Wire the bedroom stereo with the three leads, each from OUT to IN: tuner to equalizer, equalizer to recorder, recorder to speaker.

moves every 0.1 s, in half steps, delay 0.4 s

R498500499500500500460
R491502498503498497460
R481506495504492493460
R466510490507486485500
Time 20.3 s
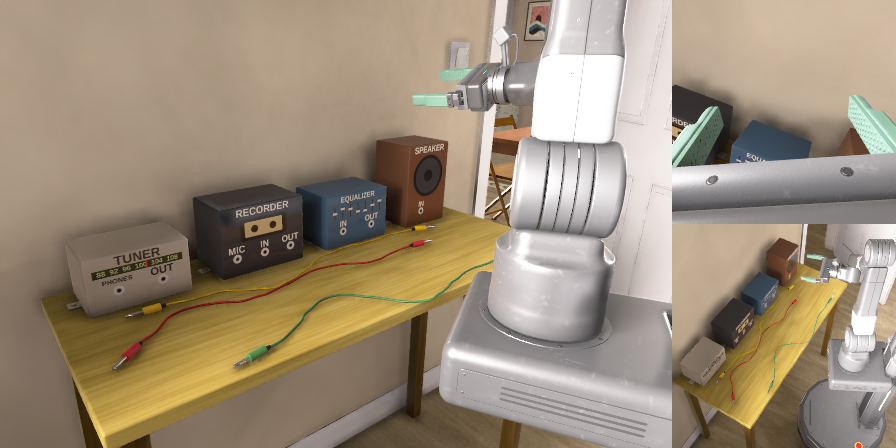C519 R546514505421507561556466576110e577431419

R455516489511482481460
R447518485515478479460
R444520482516476477472
R446520481516476477500
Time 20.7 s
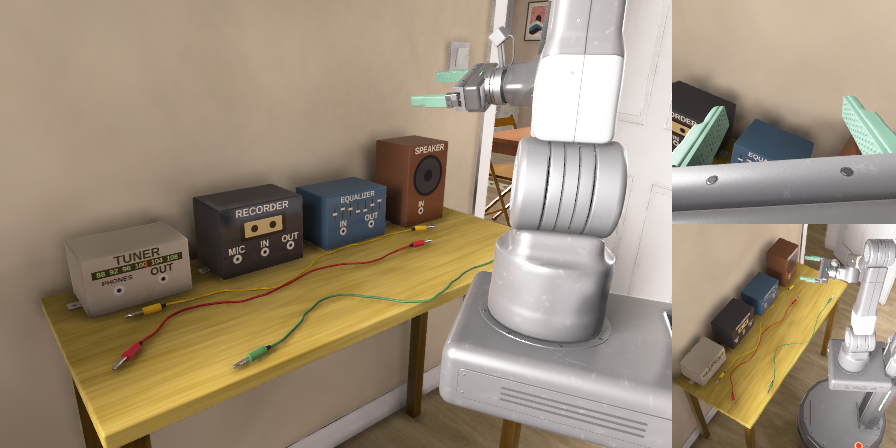C519 R543515504419509558552463577089e577431420

R448520481518474478500
R448518481518474478500
R450518479518476478500
R451518478519476480500
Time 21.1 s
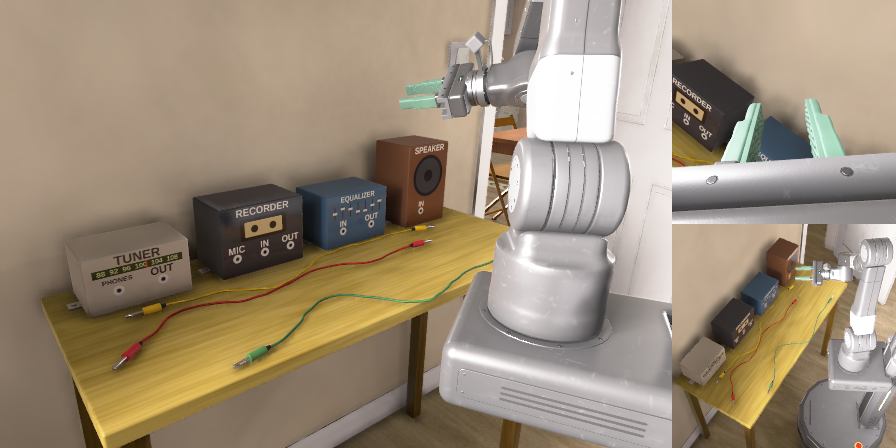C519 R532520502413517546531447579036e575431422

R454516477520474483500
R455516479520474483500
R457518477521474484500
R457516477521474484500
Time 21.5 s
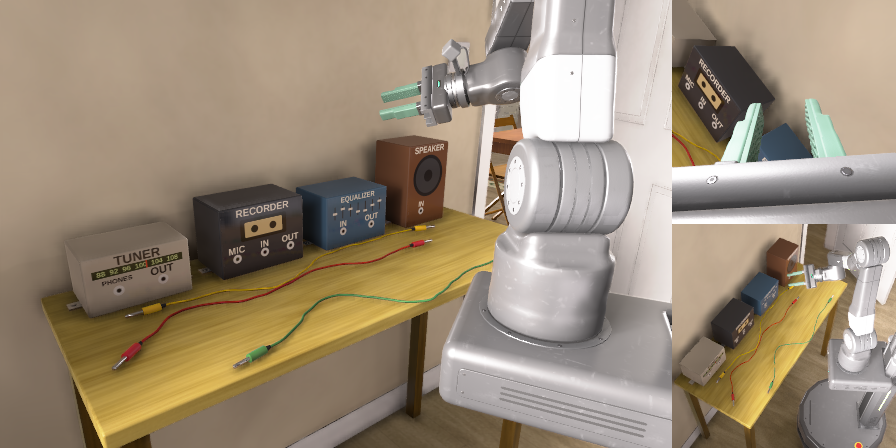C519 R521524498409526532508434574036e572432423

R458516476521474484500
R459516474523474485500
R461516475521474487500
R461514475521474487500
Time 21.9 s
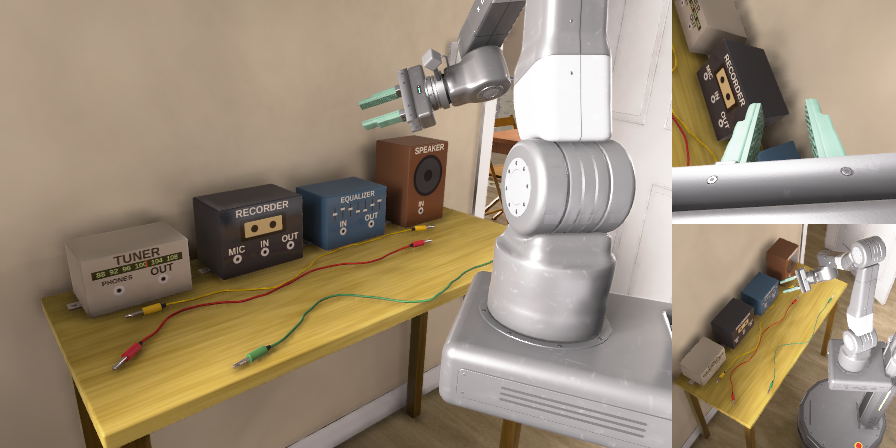C519 R512528493408533519485423562036e569432425

R461512475523472488500
R462512474525472489500
R464514475523474491500
R464512475523474491500
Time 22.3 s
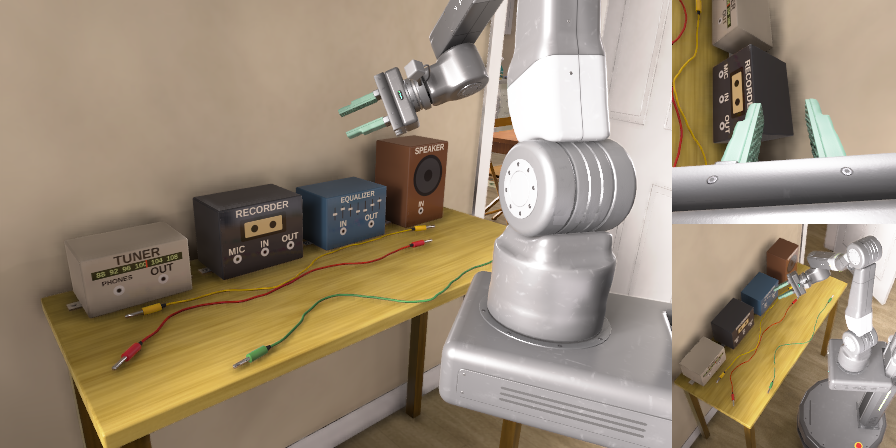C519 R503531488409542507466417544036e565432426

R464512475523472491500
R465512473523472491500
R466510475523472491500
R466510475524472494500
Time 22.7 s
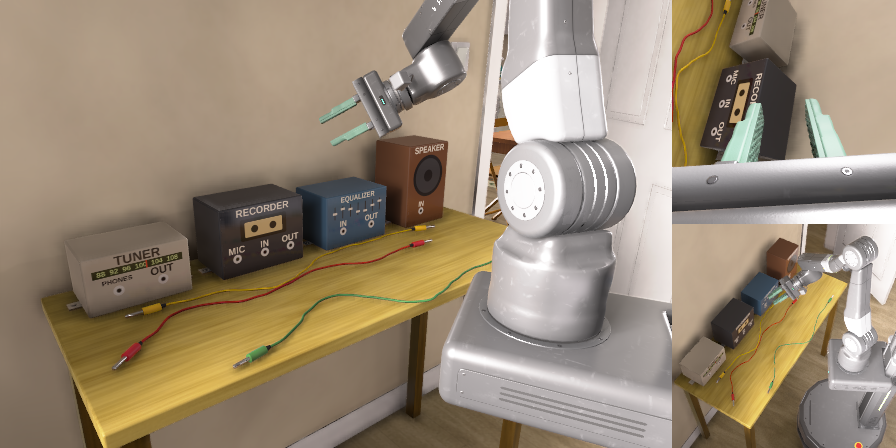C519 R495534483412548497452415521036e561433427

R466510472522472495500
R466510472522472495500
R468508473525472495500
R468508473524472496500
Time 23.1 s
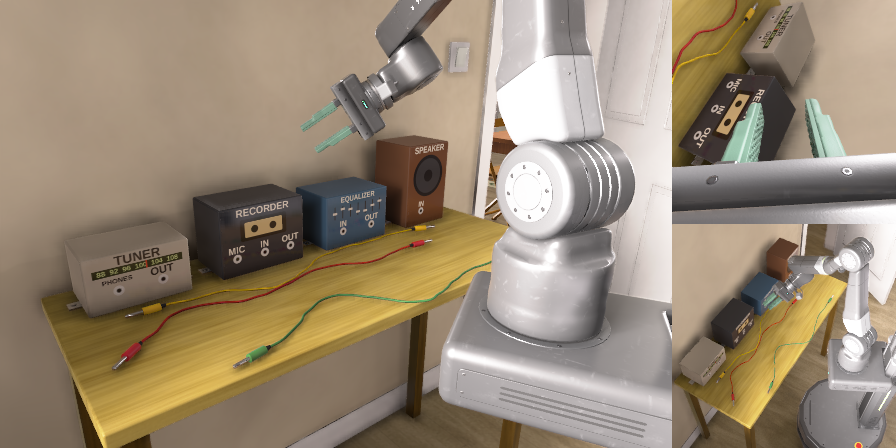C519 R487537478418555488445417494036e558433427

R466506472524472496500
R466506472524472496500
R469506472523472498500
R469506472523472498500
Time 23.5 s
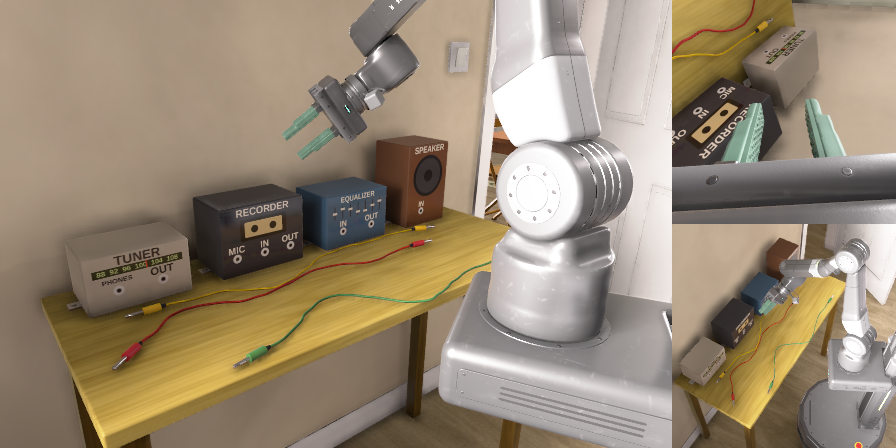C519 R480539472423561481446422468036e554434426

R467506470524472499500
R467504470523470501500
R469504469523470501500
R469504469523472501500
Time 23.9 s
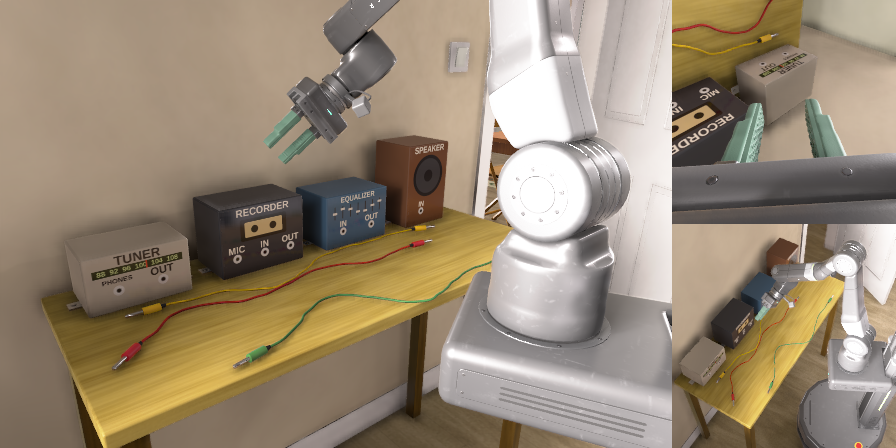C519 R472541467429567476454431445036e550434425

R469502469523472501500
R469502469523470501500
R469502469522470502500
R468502466523470504500
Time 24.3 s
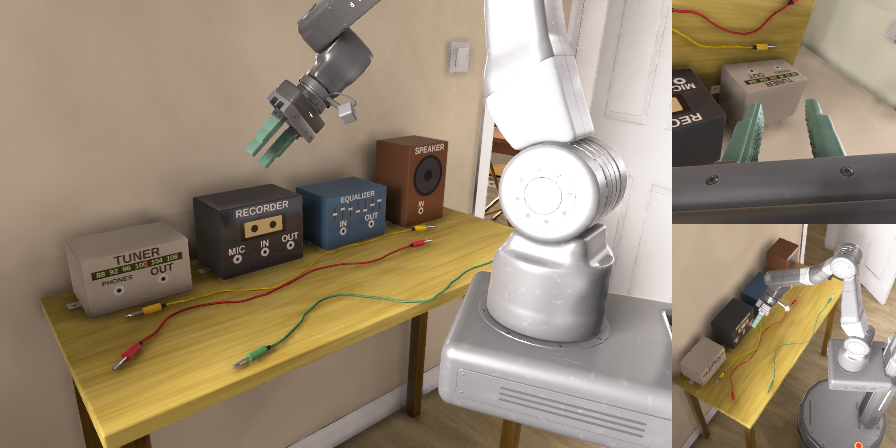C519 R465542460435571473468443425036e546435423

R470500464523470504500
R470500464523472504500
R468500466520472504500
R470498464520470504500
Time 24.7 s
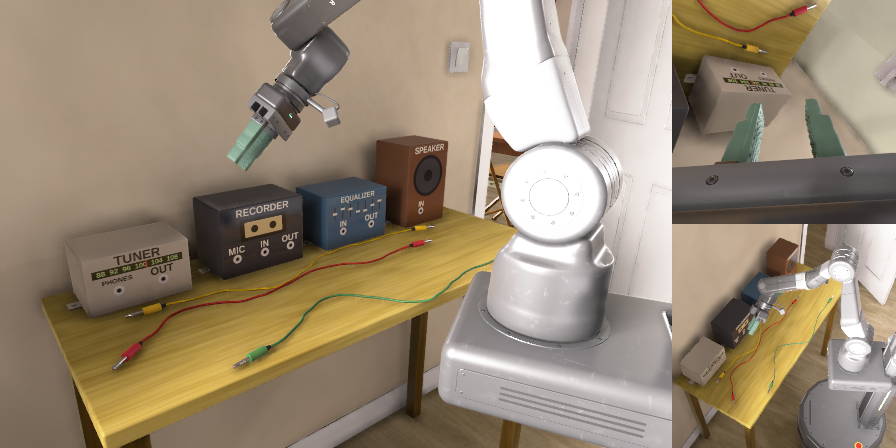C519 R458543454440575472487456411036e542435421

R471498463522470505500
R469496462522470505500
R469496462521470507500
R471496460521470507500
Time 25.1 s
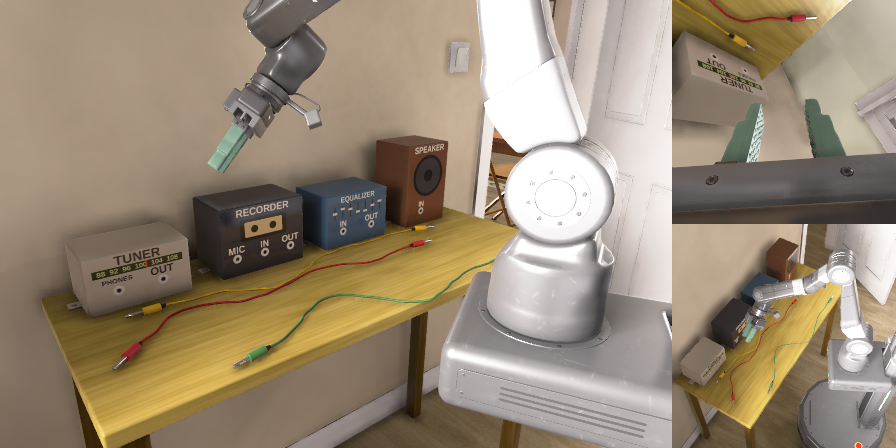C519 R451543446445578472509471405036e539435418

R472496459521470507500
R475496464516476506500
R483496473512482505500
R492498485507488504500
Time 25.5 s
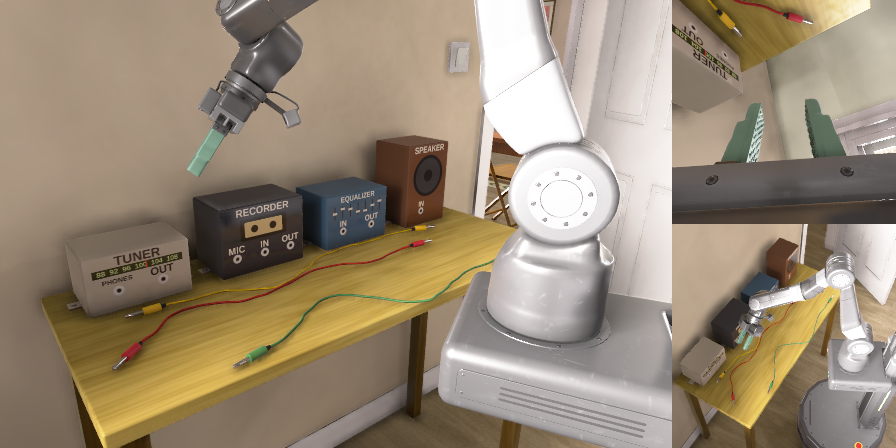C519 R444543438448581472531488406036e536436415

R498498493
R501500498500500500500
hold
hold
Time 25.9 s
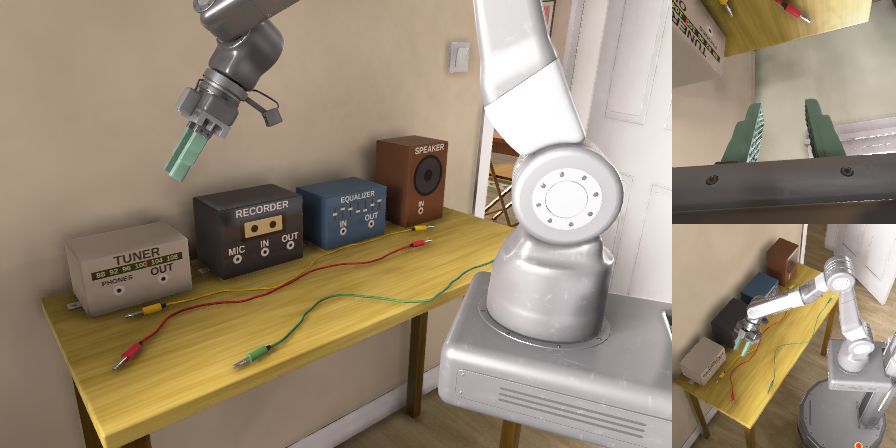C519 R439542432450582473547500412036e534436412

hold
R503498500
hold
R503496500
hold
R503498500
hold
R503500500
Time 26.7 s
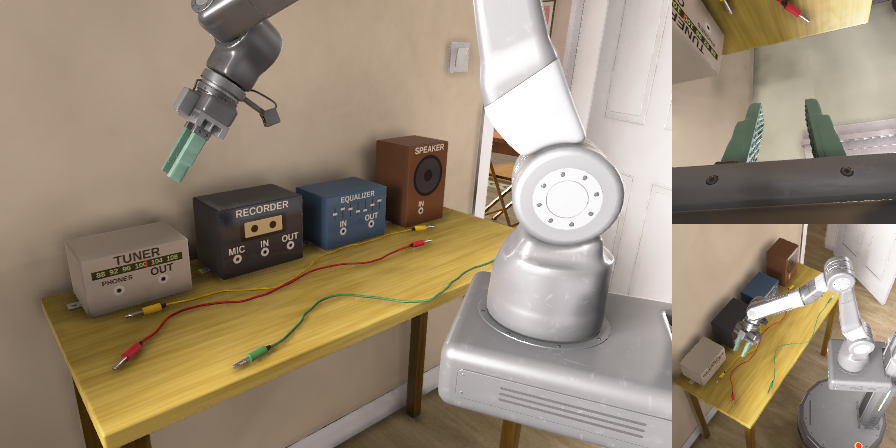C519 R439542431450582473548500412036e533436412

R503506500e500506500
R501516498e500516500
R501526498e501528498
R501534498e501538498
R503544500e499544502
R503552500e493546502
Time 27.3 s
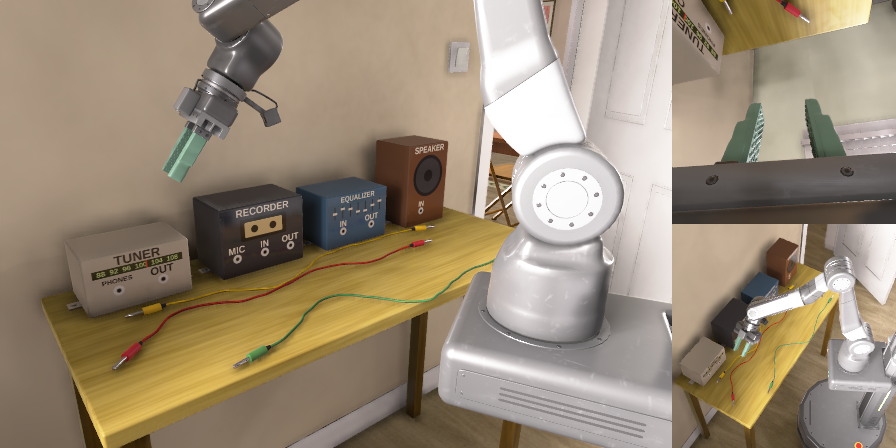C519 R439543431450582473548500412036e533437412

R503548500e496544502
R501544498e497542500
R501538498e500540500
R501538498e500540500
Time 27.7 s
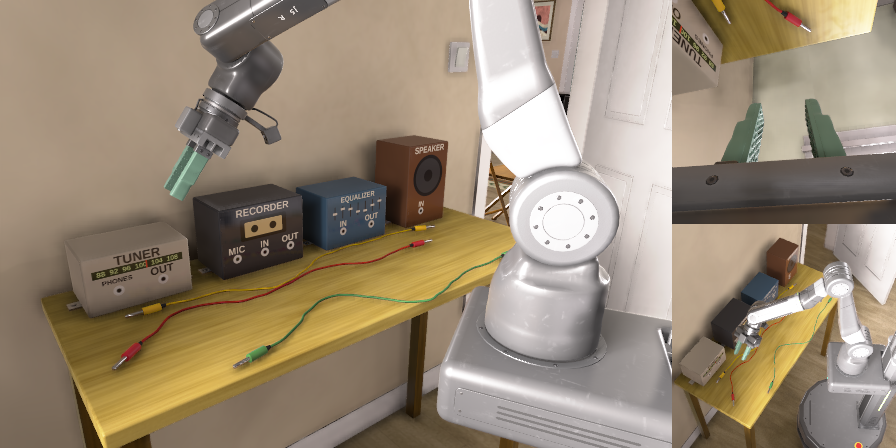C519 R439551431450582473548500412036e533444412

R502536501e503540500
R503538500e501542498
R503540500e500542500
R501542498e500542500
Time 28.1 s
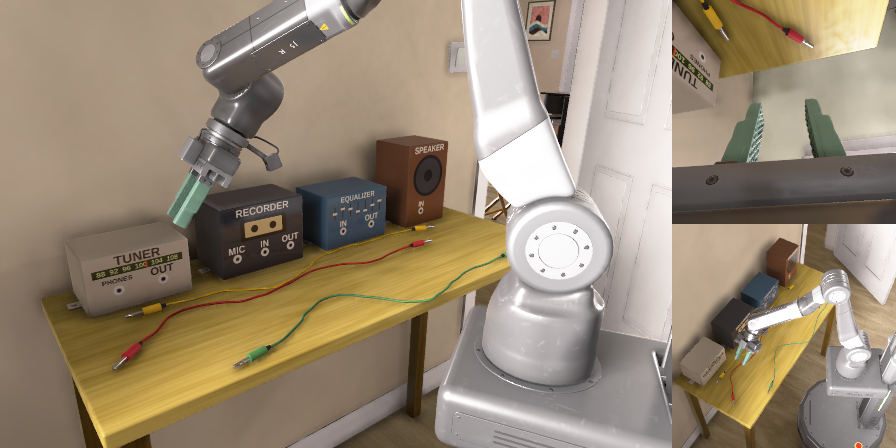C519 R439561431450582473548500412036e532454412

R500542500e500542500
R501540498e500542500
R503538500e501540498
R503538500e500540500
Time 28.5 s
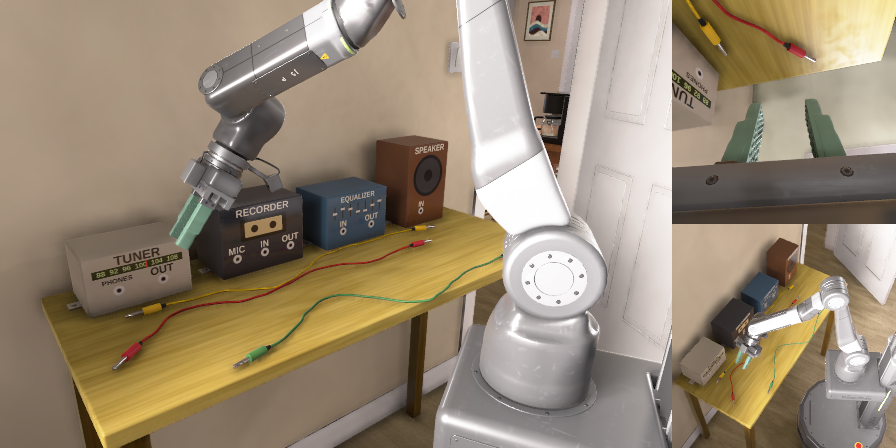C519 R439570431450582473548500412036e533462412

R503536500e501540498
R501538498e501540498
R501538498e500542500
R502536501e501540498
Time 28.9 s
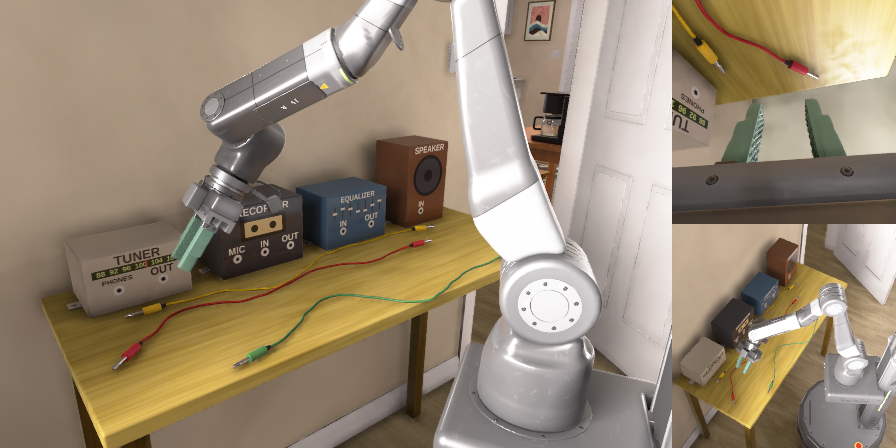C519 R439579431450582473548500412036e532472412

R502530501e504538498
R501520498e505530497
R501508498
hold
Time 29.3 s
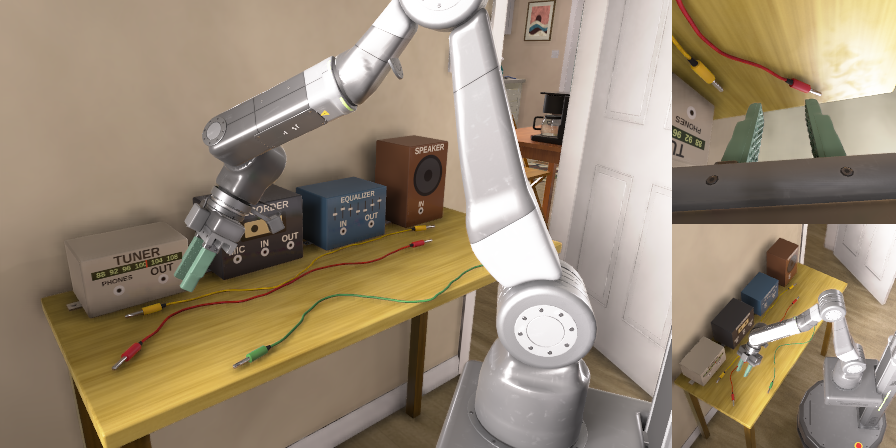C519 R439588431450582473548500412036e533480412

hold
hold
hold
R494504508500502500528
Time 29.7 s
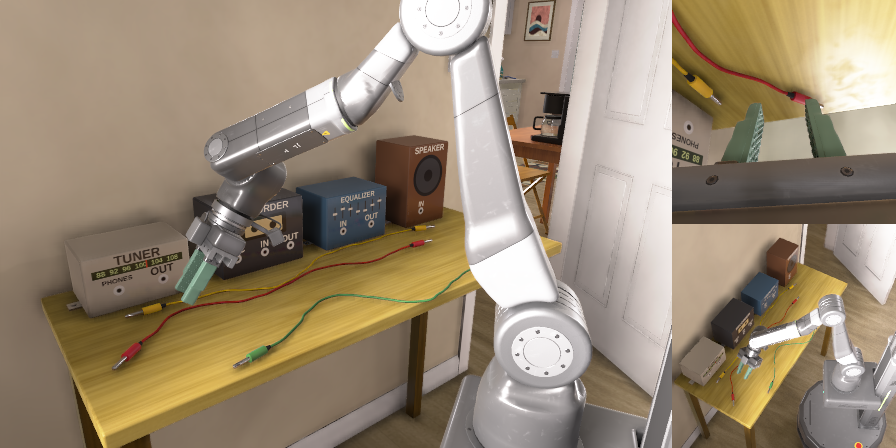C519 R439592431450582473548500412036e534487412

R482508519499502502500
R466512534497504503500
R452514546499506504500
R447518552499508504500
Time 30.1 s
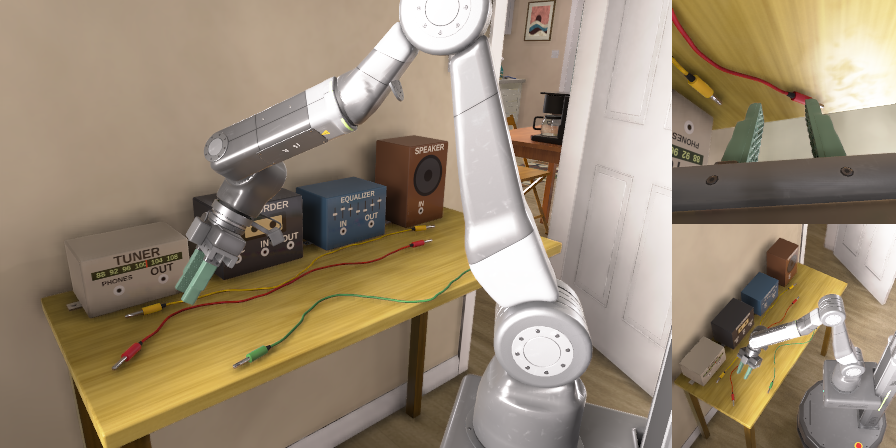C519 R439592431450582473548500412036e534486412

R451516550499508504500
R462512539499506504500
R475508524
R488502511
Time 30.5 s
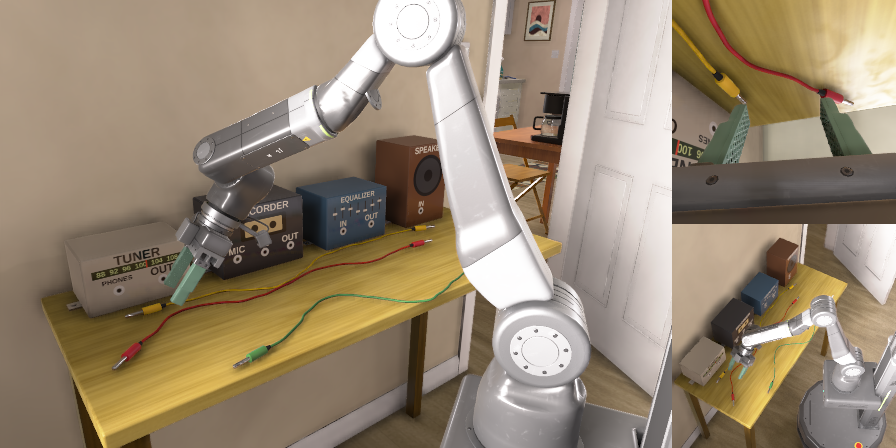C519 R430595439447581474544500410064e527490416

hold
hold
hold
R494512498501502498492
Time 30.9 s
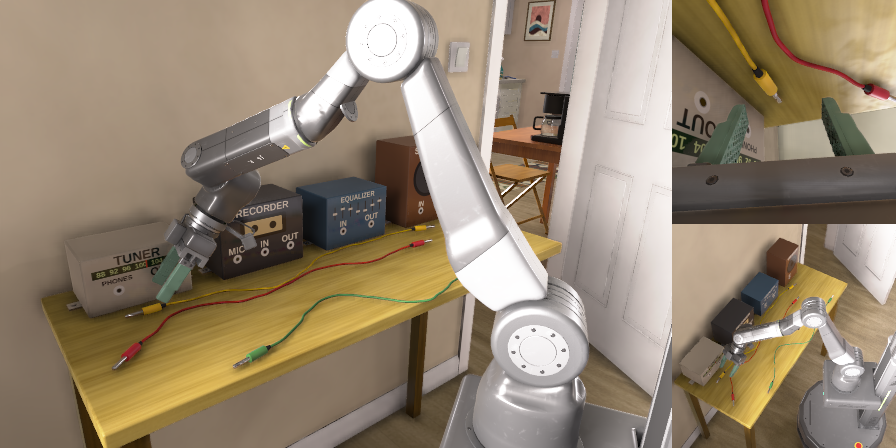C519 R423598447445579475541500409064e519495421

R485524496501502496500
R481534495502502494500
R483538496
R490534497501502498500
R495524496
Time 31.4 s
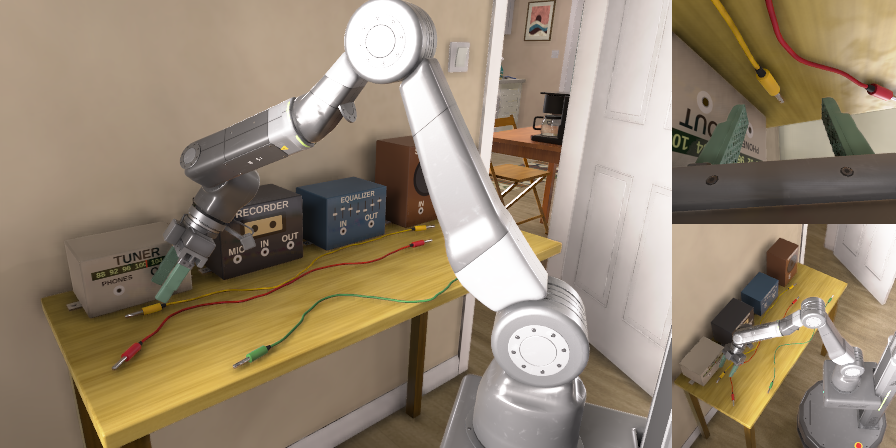C519 R422599447445580476541500409064e518495421

R500510497
hold
hold
R501498498500500500460
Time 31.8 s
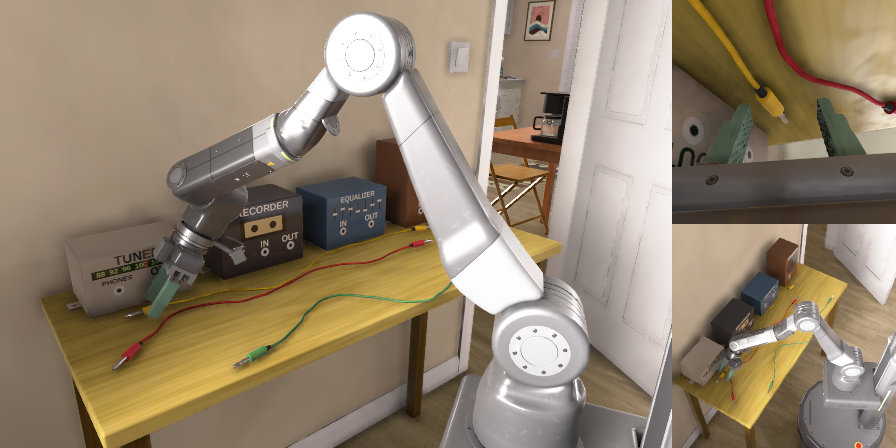C519 R418607446447582477540500408056e512499422

R501498498500500500460
R503498500500500500460
hold
R500500500500500500460
R500500500500500500472
hold
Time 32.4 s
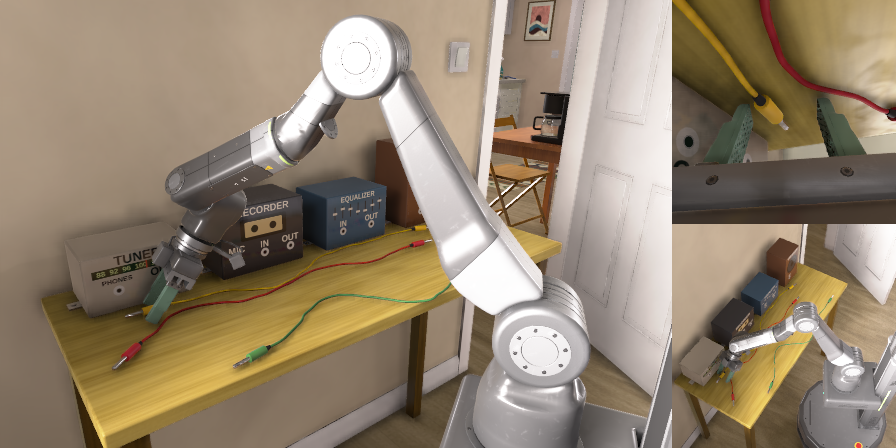C519 R418608446447582477539500408056e511500422

hold
hold
hold
hold
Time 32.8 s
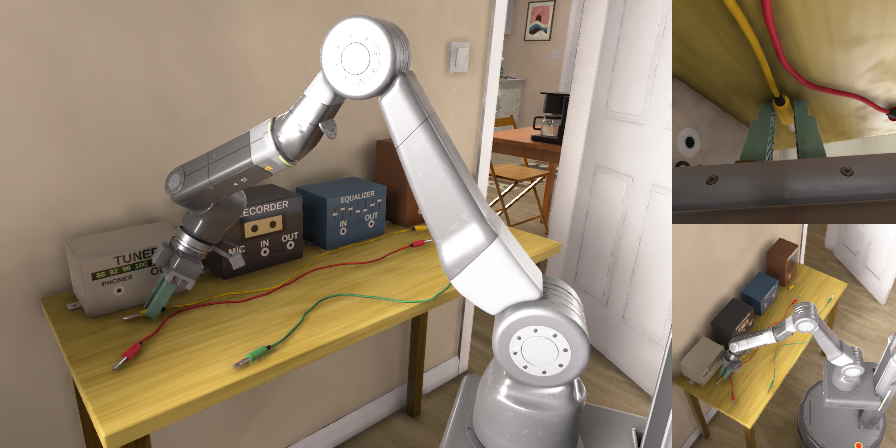C519 R418608446447582477539500408013e511500422

hold
R505478497500502500500
R511460496500506500500
R519458495500518500500
R522466495500530500500
R517478498502536501500
R510492500501536498500
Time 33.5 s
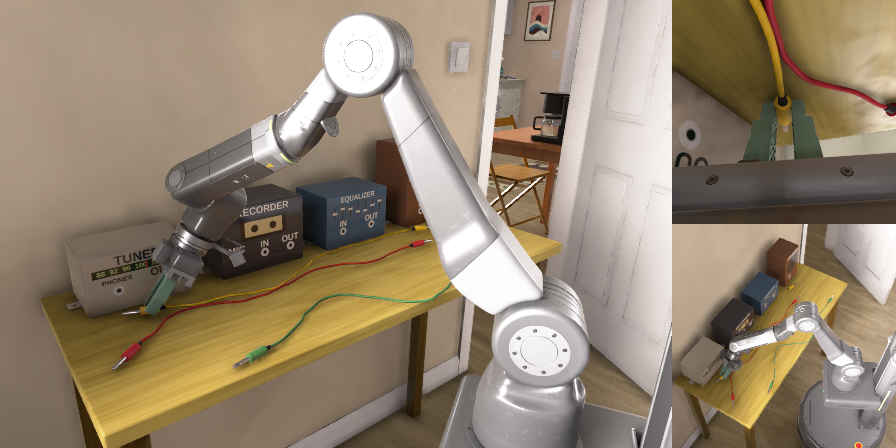C519 R418605446447582478538500408013e512499422

R507500504501538498500
R507498504500538500500
R509496502500538503500
R509498502500536500500
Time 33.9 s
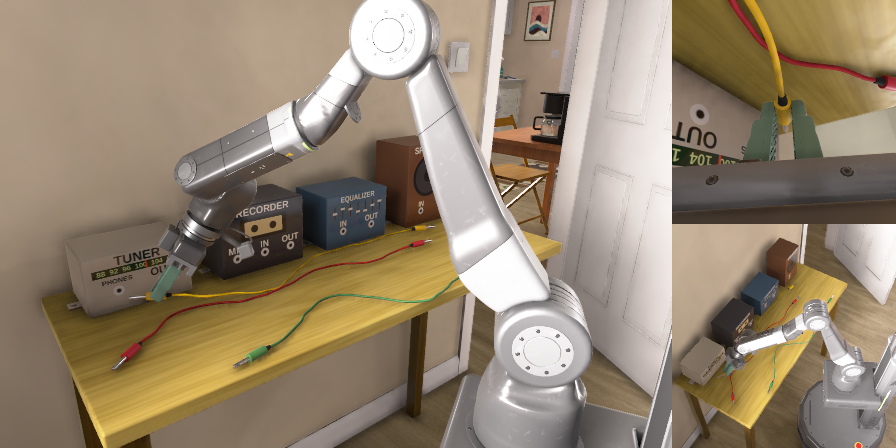C519 R422599445443582490517500401013e519493416

R507500504500536500500
R507500504500538500500
R509498502500538500500
R509496502502538501500
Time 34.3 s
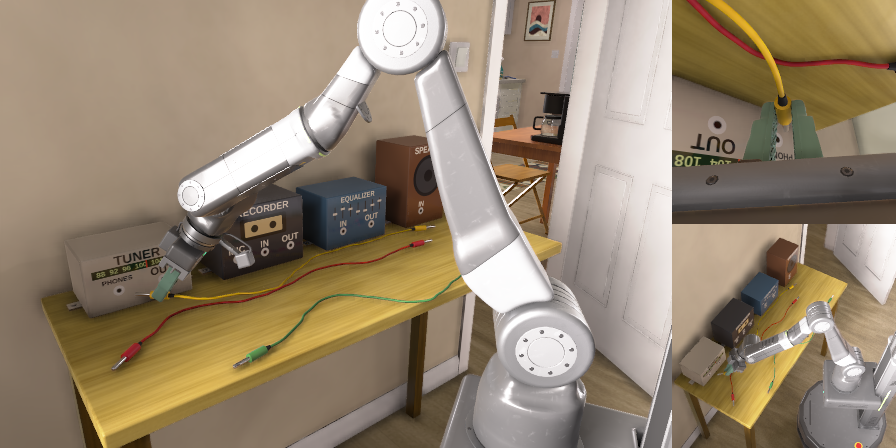C519 R423599446443582506489500401013e521492411

R509498502500538503500
R510498503499538502500
R510498503499538502500
R510498503502538501500
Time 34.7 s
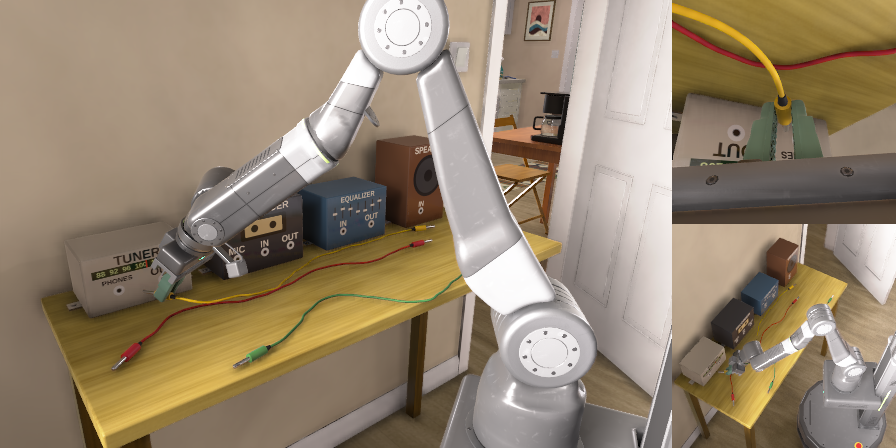C519 R425599447447582522463501407013e521492408

R512498505502536501500
R512498505500534500500
R512500507500528500500
R510502510500520500500
